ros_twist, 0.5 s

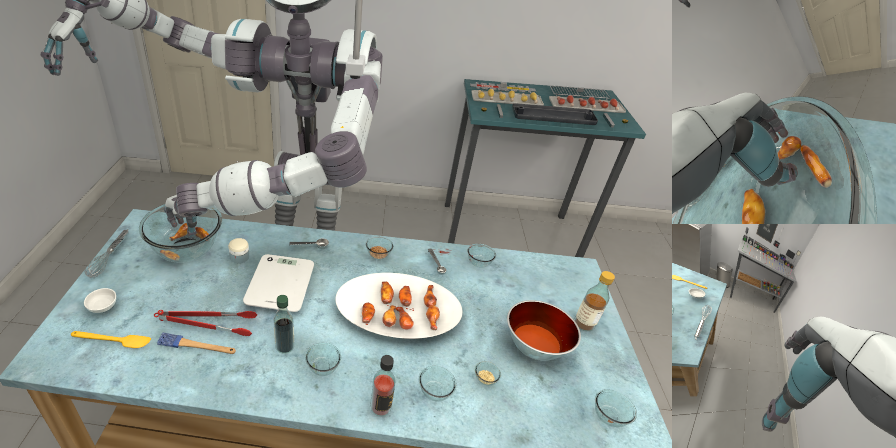R 192 -739 449, 1 0 -100, 94 -34 1, 119, tips 21 -14 152, 30 130 154, 6 130 155. L 462 -275 52, -12 -12 -99, 54 82 -16, 53, tips 22 -21 153, 30 -95 154, 6 -95 155. Base. Camera 1605 468 1060, -78 -16 -61, -22 97 3

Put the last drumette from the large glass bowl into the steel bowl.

right_twist: {linear: {x: 0.000, y: 0.000, z: 0.000}, angular: {x: 0.00, y: 0.00, z: 0.00}}
right_gripper: {position: 0.119}
right_thumb: {thumb_x: 0.000, thumb_y: 0.000, thumb_z: 0.000}
right_index: {index_x: 0.000, index_y: 0.000, index_z: 0.000}
right_middle: {middle_x: 0.000, middle_y: 0.000, middle_z: 0.000}
left_twist: {linear: {x: 0.007, y: 0.017, z: -0.029}, angular: {x: 0.08, y: -0.05, z: -0.11}}
left_gripper: {position: 0.054}
left_thumb: {thumb_x: 0.000, thumb_y: 0.000, thumb_z: 0.000}
left_index: {index_x: 0.000, index_y: 0.000, index_z: 0.000}
left_middle: {middle_x: 0.000, middle_y: 0.000, middle_z: 0.000}
cmd_vel: {linear: {x: 0.000, y: 0.000}, angular: {z: 0.000}}
